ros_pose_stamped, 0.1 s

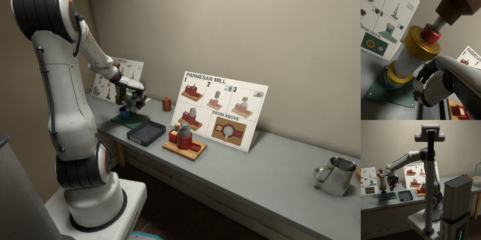R 583 109 923, -2 0 -100, 83 -55 -1, 35, tips 21 37 176, 34 94 178, 9 94 178, -14 61 79, -31 59 72. Base. Camera -266 -343 1388, 84 20 -51, 22 -98 -1
pose: {position: {x: 0.5827, y: 0.1088, z: 0.9234}, orientation: {x: -0.880, y: -0.474, z: 0.008, w: 0.002}}
gripper: {position: 0.0350}
thumb: {thumb_x: 0.0212, thumb_y: 0.0374, thumb_z: 0.1762}
index: {index_x: 0.0342, index_y: 0.0940, index_z: 0.1778}
middle: {middle_x: 0.0088, middle_y: 0.0936, middle_z: 0.1777}
ring: {ring_x: -0.0141, ring_y: 0.0612, ring_z: 0.0794}
little: {little_x: -0.0313, little_y: 0.0594, little_z: 0.0718}
base: {forward: 0.0000, left: 0.0000, turn_left: 0.000}

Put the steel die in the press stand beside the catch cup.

pose: {position: {x: 0.5831, y: 0.1087, z: 0.8919}, orientation: {x: -0.873, y: -0.488, z: 0.004, w: 0.002}}
gripper: {position: 0.0202}
thumb: {thumb_x: 0.0229, thumb_y: 0.0520, thumb_z: 0.1727}
index: {index_x: 0.0331, index_y: 0.0863, index_z: 0.1759}
middle: {middle_x: 0.0086, middle_y: 0.0868, middle_z: 0.1755}
ring: {ring_x: -0.0143, ring_y: 0.0615, ring_z: 0.0791}
little: {little_x: -0.0307, little_y: 0.0594, little_z: 0.0718}
